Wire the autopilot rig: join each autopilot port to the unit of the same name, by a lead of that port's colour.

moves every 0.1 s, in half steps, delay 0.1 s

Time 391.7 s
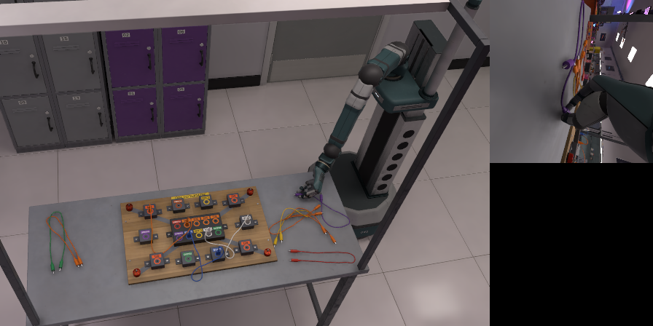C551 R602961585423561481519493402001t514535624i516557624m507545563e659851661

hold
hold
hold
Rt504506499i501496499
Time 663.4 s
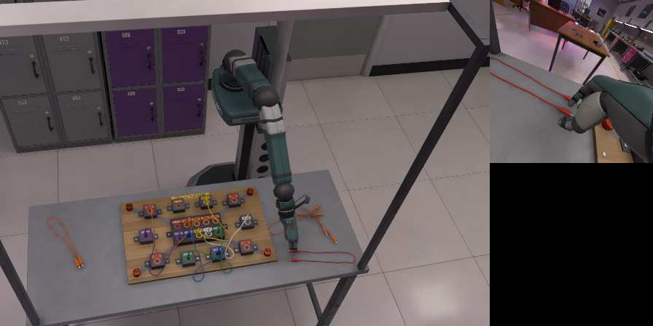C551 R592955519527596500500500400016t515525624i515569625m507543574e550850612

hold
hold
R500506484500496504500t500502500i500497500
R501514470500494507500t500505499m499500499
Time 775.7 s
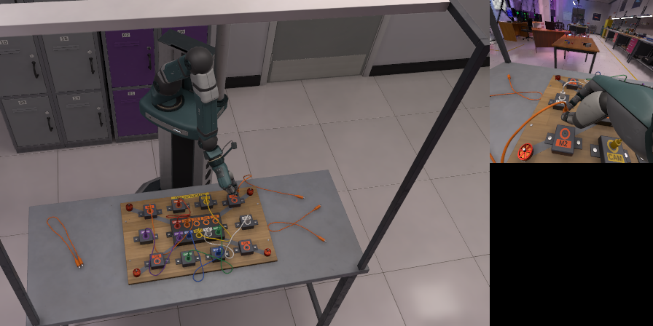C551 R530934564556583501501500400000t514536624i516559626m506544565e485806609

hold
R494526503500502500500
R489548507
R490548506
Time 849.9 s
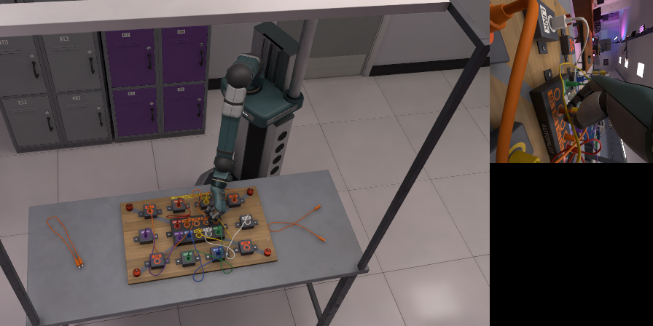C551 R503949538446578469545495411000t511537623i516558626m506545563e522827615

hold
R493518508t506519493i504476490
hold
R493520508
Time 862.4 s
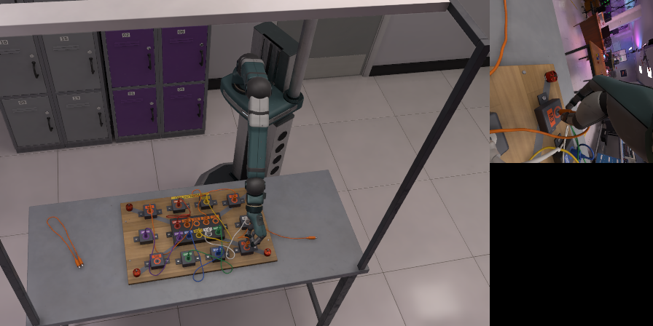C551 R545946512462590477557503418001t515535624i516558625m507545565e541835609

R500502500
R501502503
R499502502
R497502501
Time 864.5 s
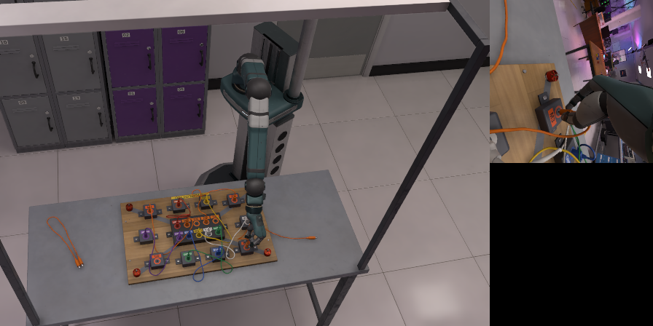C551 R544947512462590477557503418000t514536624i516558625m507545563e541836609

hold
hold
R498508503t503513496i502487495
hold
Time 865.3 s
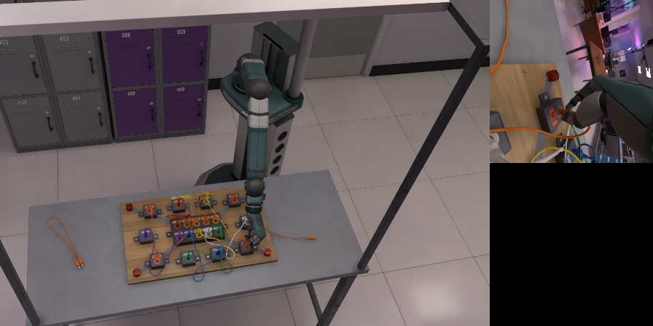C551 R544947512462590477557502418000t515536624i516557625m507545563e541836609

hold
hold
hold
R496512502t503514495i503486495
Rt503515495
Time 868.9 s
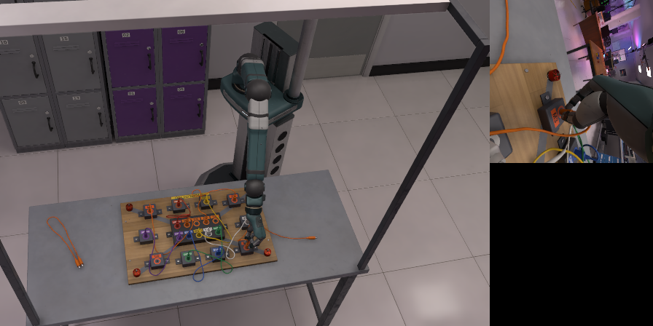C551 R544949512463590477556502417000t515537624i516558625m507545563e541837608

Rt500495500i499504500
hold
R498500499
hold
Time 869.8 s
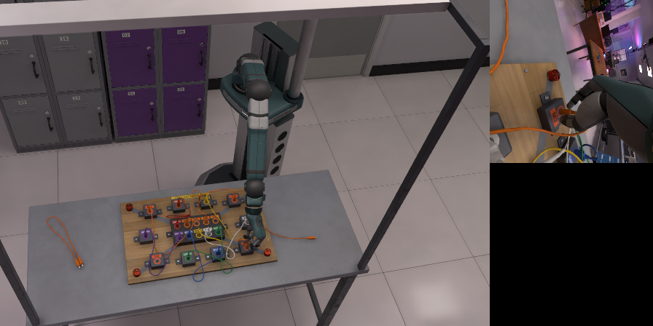C551 R545948512463590477557503418008t515531624i515564625m507543567e541836609

R525426512499498497500t501495500i500505500m500500502
R542430515502504489500m500500502
R563444523506512482500t500496500m500500502
R579462528508516475500m500500502
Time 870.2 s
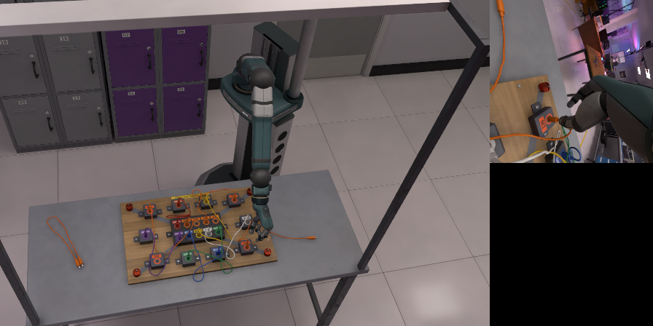C551 R552934515466591477557501418014t515526625i515567625m506543571e544826615

R588476528507518472500m500500502
R592490528508520470500m500500502
R592496528510520471500m500500502
R592498528510520471500
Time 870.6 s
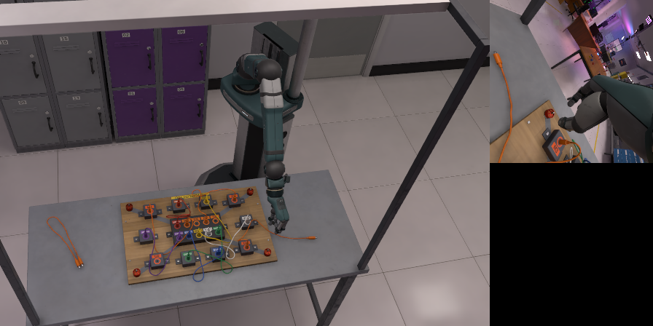C551 R570929522482597486546496411017t515525625i515569625m506543573e550821619

R594500529509520473500
R596506530512520472500
R593514531512518475500
R588532528511518477500
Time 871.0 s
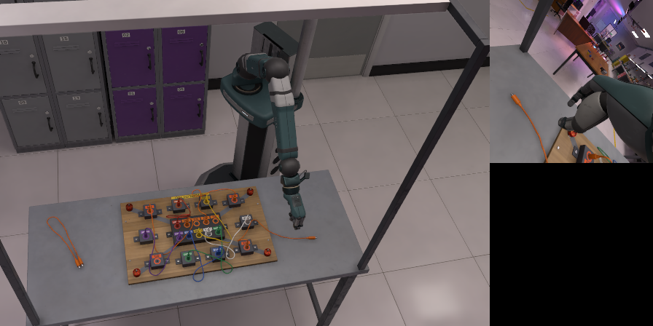C551 R589929528500600495531495405017t515525625i515569625m506543574e557821621

R580552526510518478500
R567568523509514480500
R554576518506512485500
R536578514505508491500
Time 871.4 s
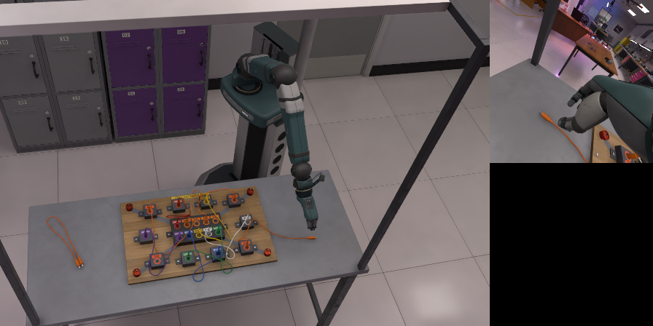C551 R606939534516599502519499402017t515525625i515569625m506543574e564827619

R518572506
R505554503499500497500
R502534501498500499500
hold
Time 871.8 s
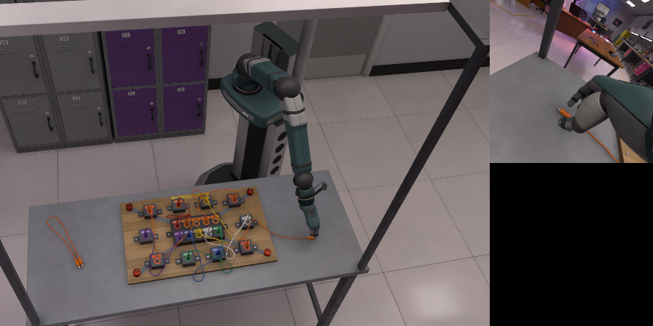C551 R611954535520598504515500401017t515525625i515569625m506543574e568837615

R499504502
hold
hold
R492506486501512494500t500502500
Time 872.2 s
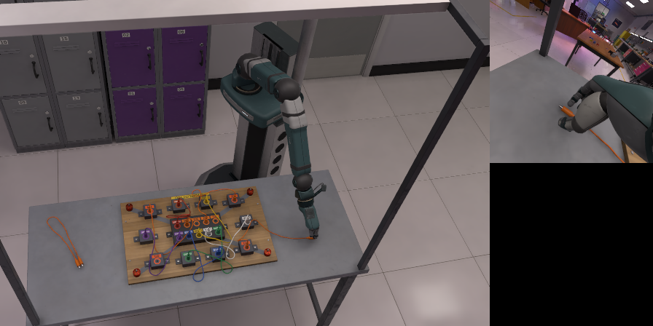C551 R611956535520598503516500401017t515525625i515569625m506543574e569839615

R487514474501520487500t500506499i500496499m500500499
R490520478502516489500t500506500i500495500m500501500
R495520488500508496500t500505500
R498516496t500503500i500497500m500500501
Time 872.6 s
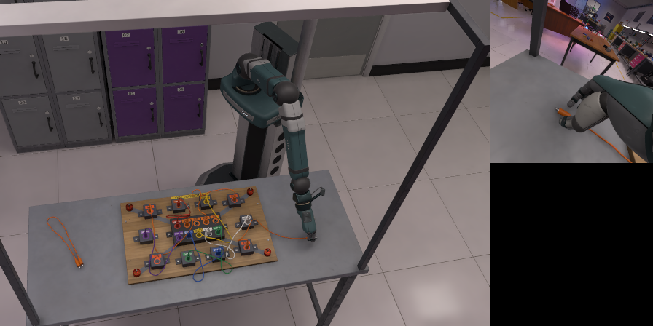C551 R610958532527596502506500400011t515529624i515566625m506543574e568842613

R498508499
R497506501t500506498i500494498m500500498
R499506502t500502500i500499500m500500499
R500506500500500500500t500505499i500496499m500500498
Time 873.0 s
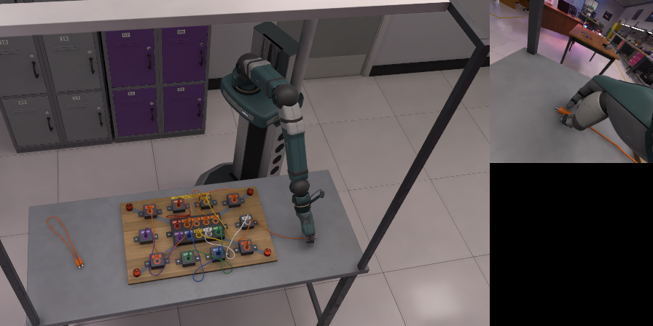C551 R610960531527596502505500400006t515532624i516563625m506544574e568844612

Rt500507498i501494499m500500497
R500506500t501510497i502491497
Rm500500497
Rt500508498i501494498m500500497
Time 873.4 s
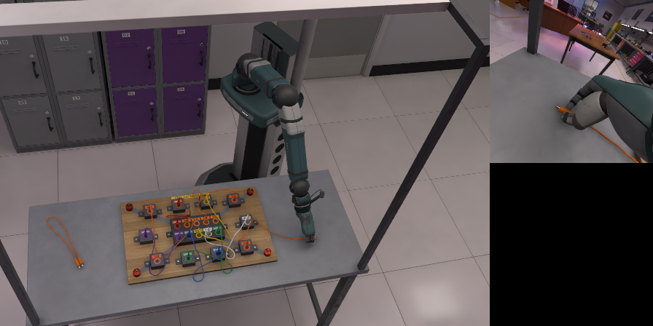C551 R610960531527596502505500400000t516536623i516558624m507544571e568844612

Rm500500497
Rm500500497
Ri500493498m500500497
Rm500500497
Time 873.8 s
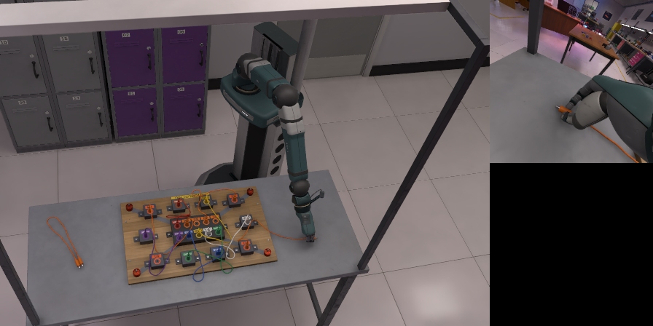C551 R610960531527596502505500400000t516536623i517558624m507544567e568844612

Rt501508497i501493498m500500497
Rt501509497
R497504498499506495500
R495502493499518486500m500501499
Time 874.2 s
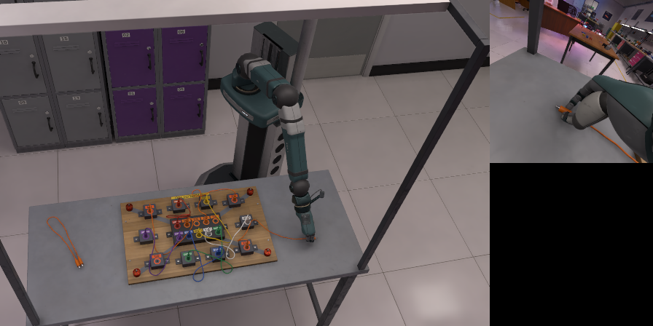C551 R610960531527596502505500400000t516536623i516558624m507544564e568844612

R495502488499526478500
R494502487498528476500
R493502489497526473500
R494502490495526474500
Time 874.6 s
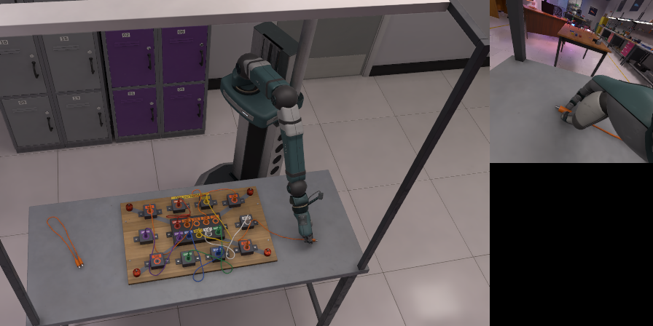C551 R610960529540592496490500401000t516537623i516558624m507545563e567845611

R494504490493524473500
R492504490493524473500
R491506492491522472500
R492506493489520471500
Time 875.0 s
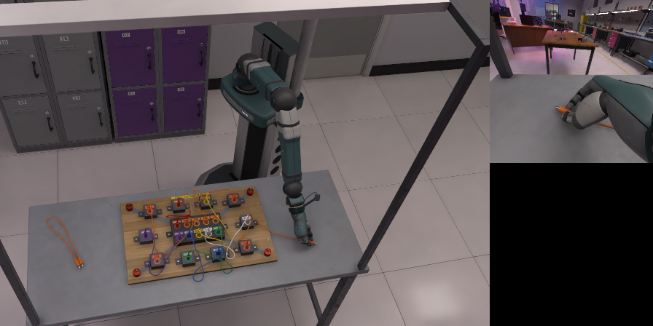C551 R609960526556582484472500404000t516537623i516558624m507545563e566847610

R492508493488518470500
R492510493488518470500
R491510495486516469500
R493512496486514469500
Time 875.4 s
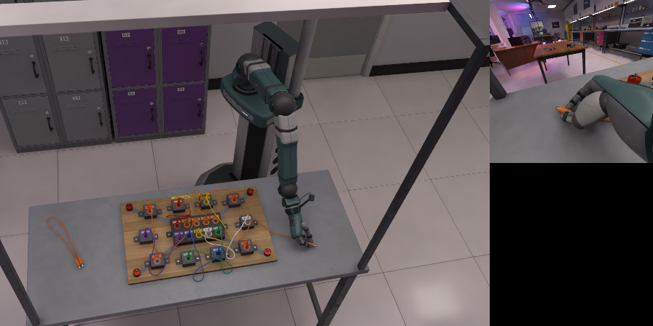C551 R608961525569566469459500409000t517536623i516558624m507545563e566852608

R493514496483512469500t498509498i501493498
R495514497483510469500
R495514497486508476500
R497510498494504487500
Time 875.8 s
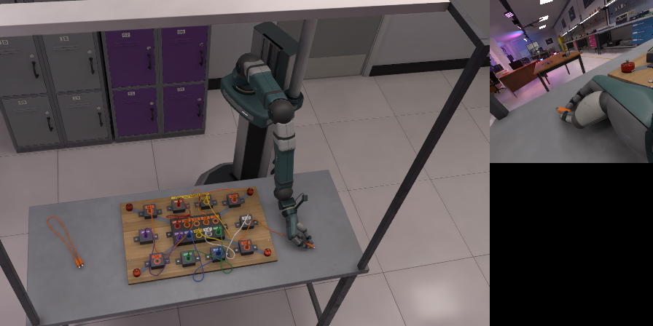C551 R607961523578545456451500413000t519536624i516558624m507545563e566861607

hold
Rt495509497
hold
Rt497505499i500496499
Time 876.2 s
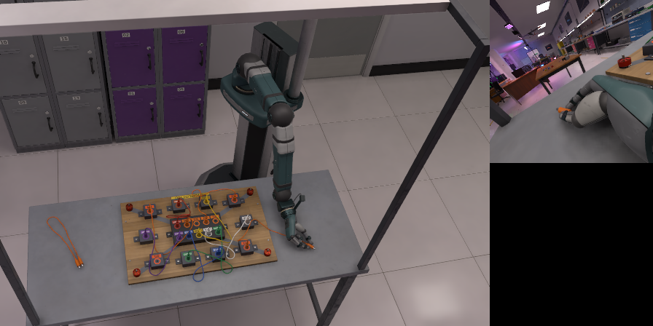C551 R607962523580539454449500414000t519536624i516558624m507545563e566864606

Rt501500500i500500501
Rt500498500i500502500
hold
R500506500
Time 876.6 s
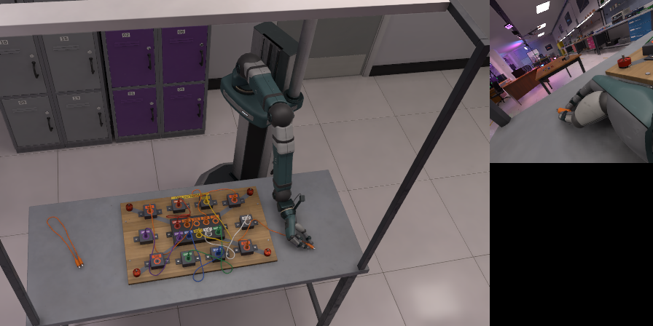C551 R607962523579539454449500414002t520534625i516557625m507545563e566864606

hold
Ri499503501
hold
Ri499504501
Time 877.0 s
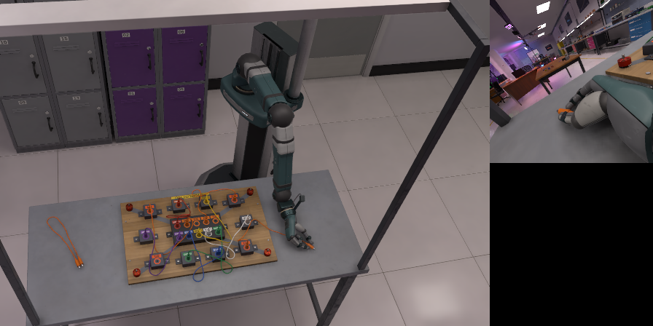C551 R607962523580539453449500414003t520533624i517558624m507545563e566864606

hold
hold
Rt496504499i499502501m499499511
Rt496508498i500497500m500499508
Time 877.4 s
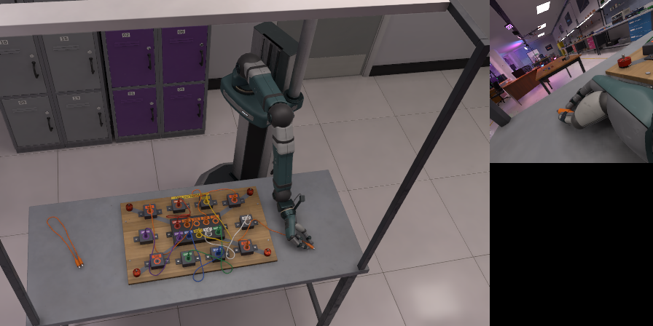C551 R607962523580539453449500414003t520533624i517558624m507545563e566864606

Rt497512497i500493498m500500503
Rm500500497
Rt499511496i501492497
Rm500500497
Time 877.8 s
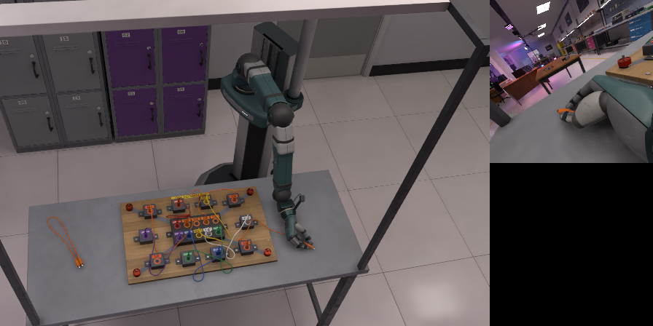C551 R607962523580539453449500414000t518536624i516558624m506544568e566864606

Rm500500497
Rm500500497
hold
R496490502500500504500t499512496i501491497m500501498
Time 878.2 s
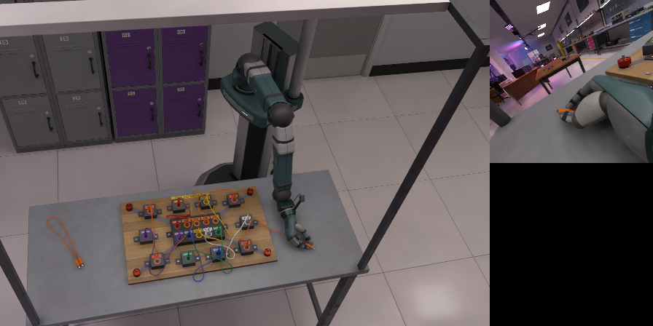C551 R607962523580539453449500414000t518536624i517557624m506544565e566864606

R489466503499498509500
R478436506497498517500
R463418511497496529500
R455414513498494536500m500500499
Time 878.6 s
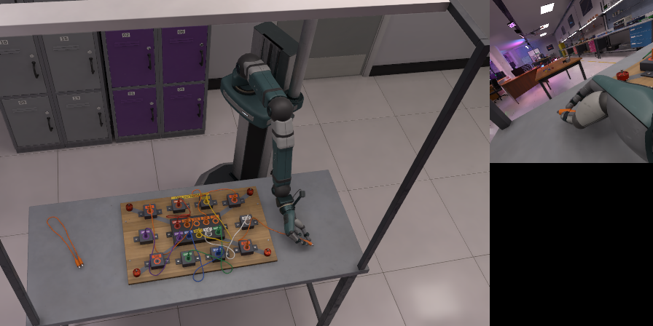C551 R603953524576545454451495413000t516537623i516558624m507545563e565856607

R453424512497492537500
R456434509496492539500
R457444507498490538500
R458454508498490538500
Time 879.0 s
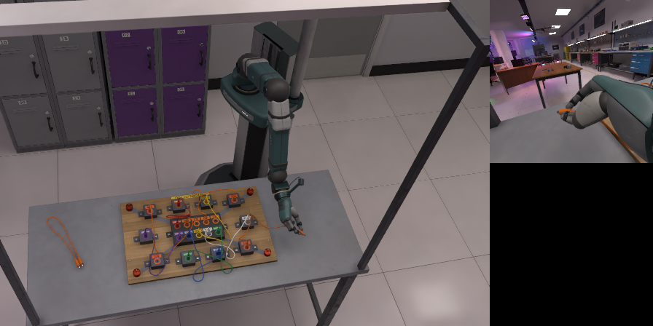C551 R593939526564563456459480411000t516537623i516558624m507545563e559836612

R458460508499490537500
R459464506499490537500
R460464505499488537500
R459466506501488538500
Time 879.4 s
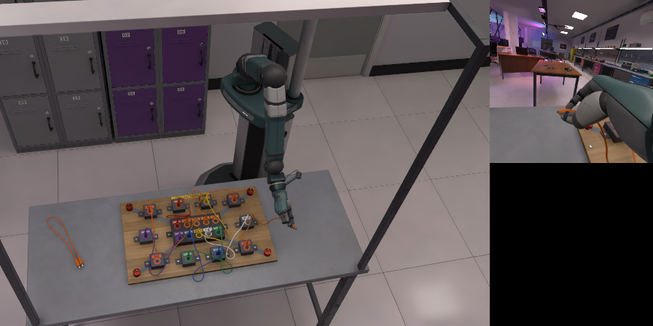C551 R584931528547578460473469409000t516537623i516558624m507545562e554825617

R460466505501486538500
R460468505502486536500
R459468504502486536500
R456470504502486536500
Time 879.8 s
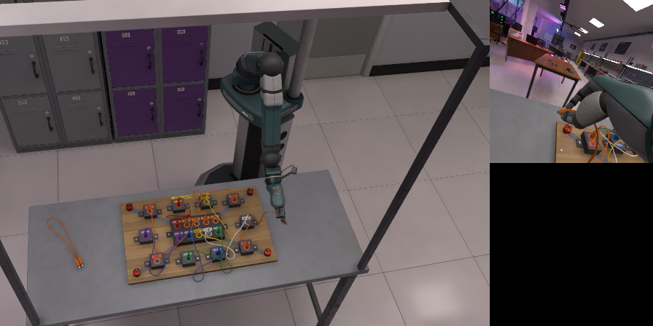C551 R574924529528589464490465407000t516537623i516558624m507545562e550817623

R452472502502486536500
R445476498503486534500
R438480496505486535500
R430482494507488536500
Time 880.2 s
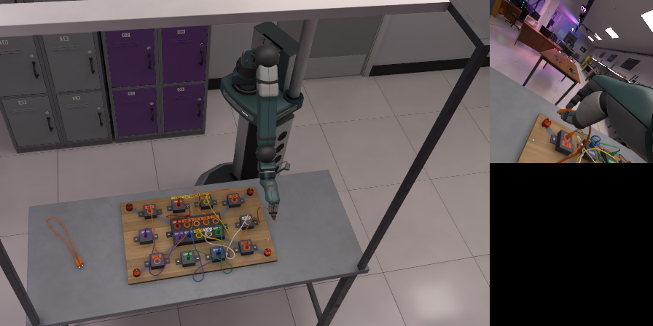C551 R563919529508594467509467406000t516537623i516558624m507545562e545811627

R423486490507488536500
R419488488507488536500
R417490488507486536500
R415490487508486535500
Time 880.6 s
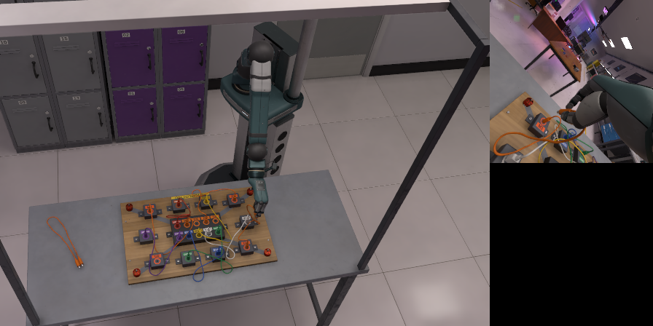C551 R547917527486595471526476407000t516537623i516558624m507545562e540809629

R409492486508488535500
R400496485508490530500
R393500484507498523500
R390500482507504516500
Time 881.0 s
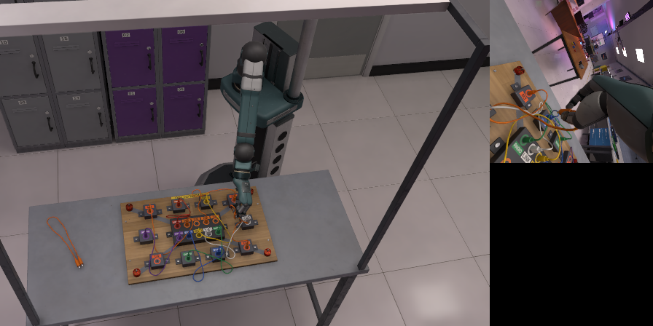C551 R527915524466591474538488408000t516537623i516558624m507545562e534810628

R388502481505508512500
R390508494502510508500
R399516518503512506500
R421530544502510504500
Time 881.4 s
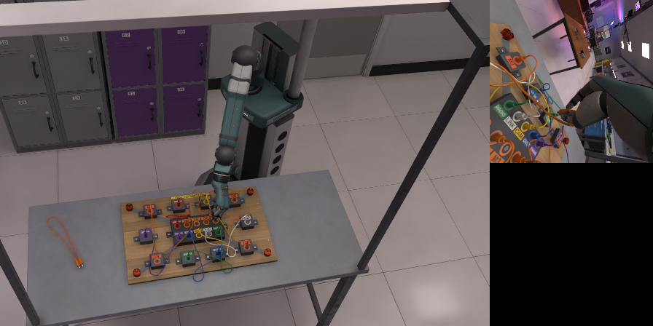C551 R504916522458589480533494406000t516537623i516558624m507545562e526813626

R447550566501510503500
R472572564499508502500
R485586545
R494586526
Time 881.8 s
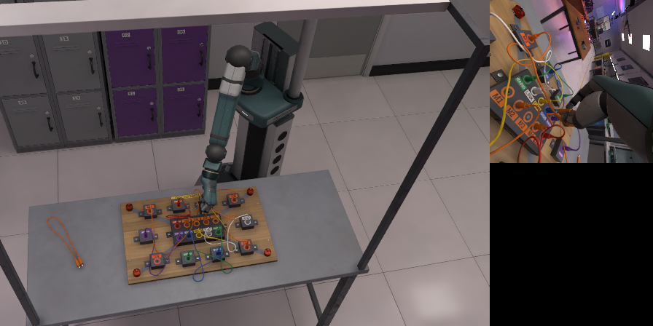C551 R495928534456588483527495404000t516537623i516558624m507545562e521814626

R498572515
R502550508
R504530505
R503516502
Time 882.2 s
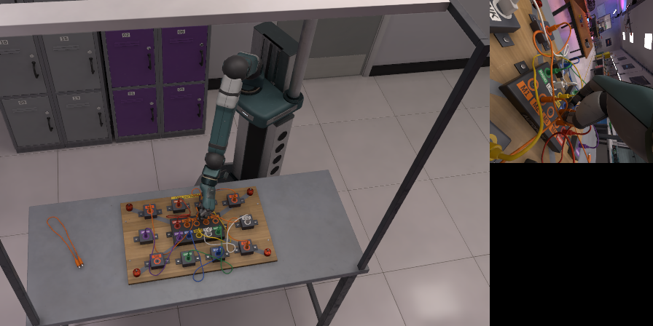C551 R494942537456588483527495404000t516537623i516558624m507545562e519821620

hold
R500502500
hold
hold
R498506499501508491500
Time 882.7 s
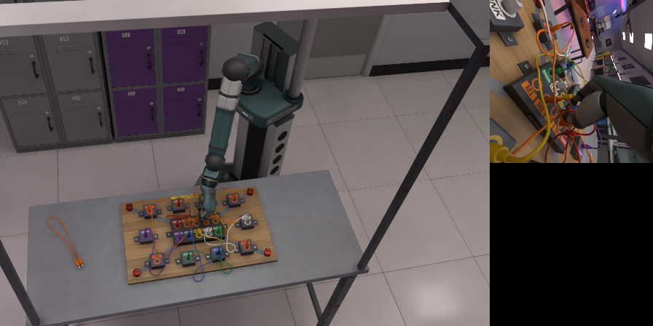C551 R495943537456588483527495404000t516537623i516558624m507545562e519823619

R496512500502514485500
R495512497502512489500
R496508495t500510497i501491497
hold
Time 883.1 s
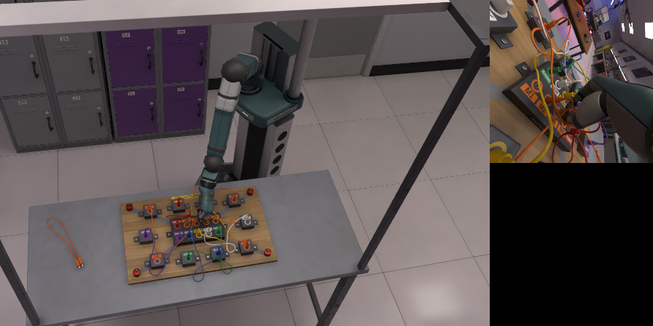C551 R494945537461591486520494402000t516537623i516558624m507545562e518824618

R500504500500500500500
hold
R501502503
R499502502
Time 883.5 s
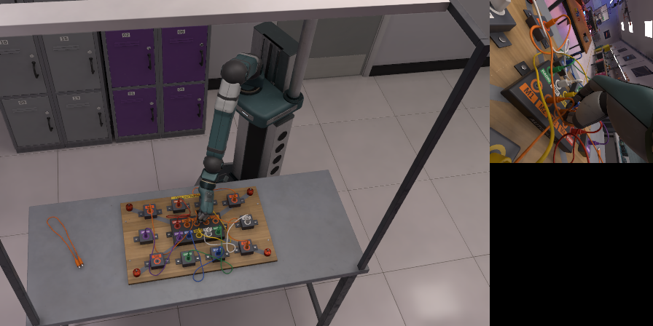C551 R494946536461591487520494402000t516537624i516558625m507545562e518825618

hold
R498502499
R499504497
R501504498
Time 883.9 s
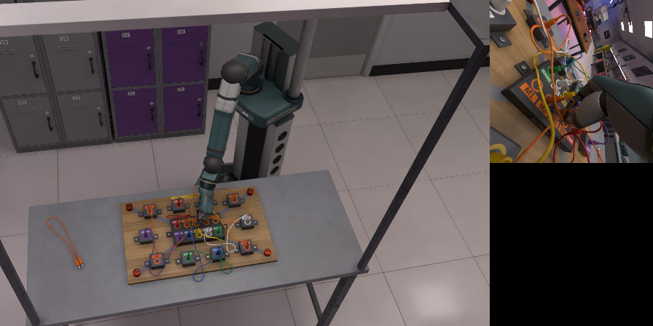C551 R494946536461591486520494402000t516537624i516558625m507545562e518825618

hold
R502502501
R499504502
hold
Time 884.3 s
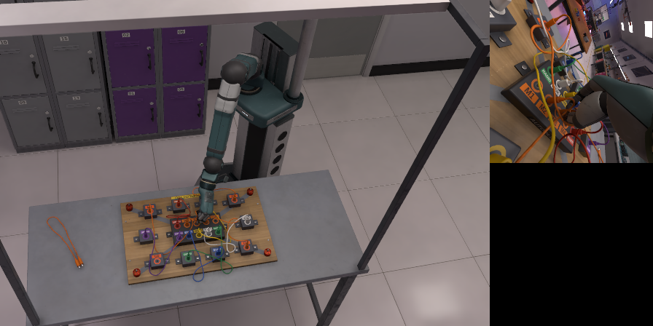C551 R494946536461591486520494402000t515537624i516558625m507545562e518825617

hold
hold
R499504502
R499506502
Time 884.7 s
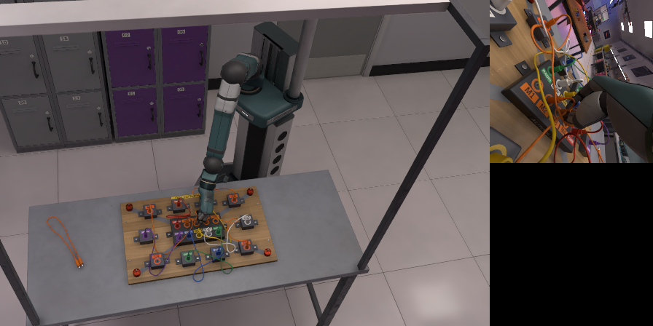C551 R494947536461591486520494402000t515537623i516558625m507545562e518825617

R499508502
hold
R499508502
R499508502
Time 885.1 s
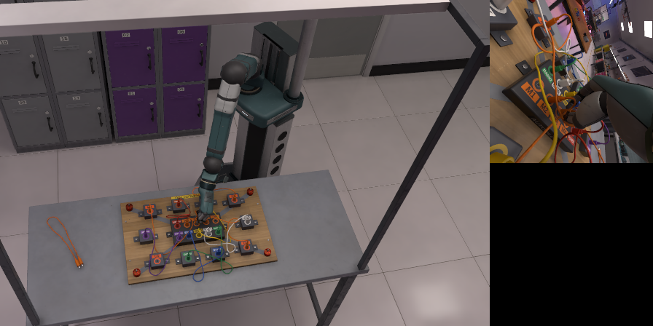C551 R494947536461591486520494402000t515537623i516558625m507545562e518826617

hold
hold
R500508500t502513496i502488496
R500510500
R499512502
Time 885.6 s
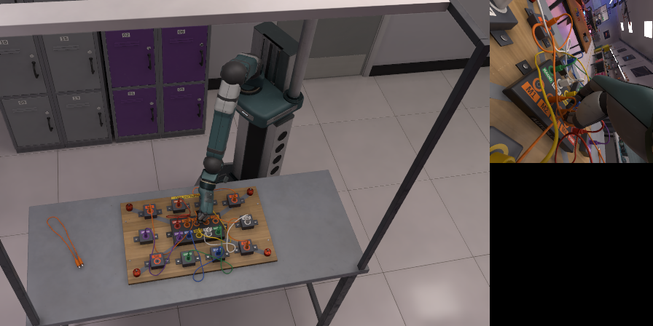C551 R494947536461591486520494402000t515537623i516558625m507545562e518826617

R499512502t502513495i502487495
R499512502
R500514500
hold
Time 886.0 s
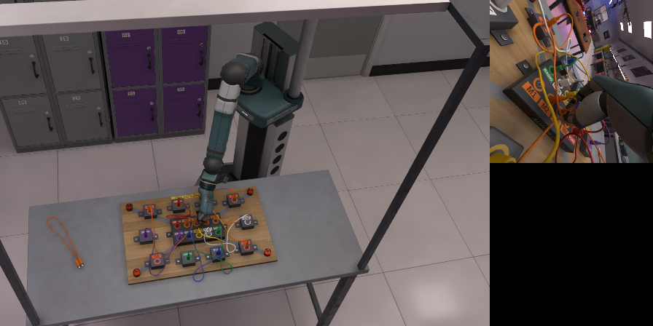C551 R494948536461591486520493402000t515538623i516558624m507545562e518826617

R499514502
hold
hold
R499516502t502514495
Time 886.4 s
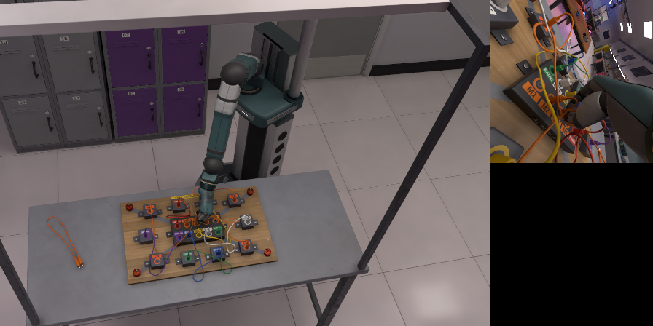C551 R494948536461591486520493402000t514538623i516558624m507545562e518826617

Rt503514495i503486495
R499516502
R499518502
hold
